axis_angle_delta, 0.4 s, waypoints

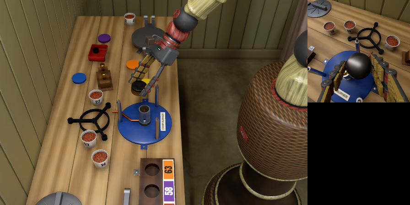R 557 -169 150, 61 17 -77, 24 -97 -2, 57. Camera 749 710 1030, -18 -66 -73, -97 26 0

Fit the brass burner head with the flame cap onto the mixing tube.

position: -0.8 4.7 -2.5; rotation: 0.02 -0.42 0.91 9.1; gripper: 4.8
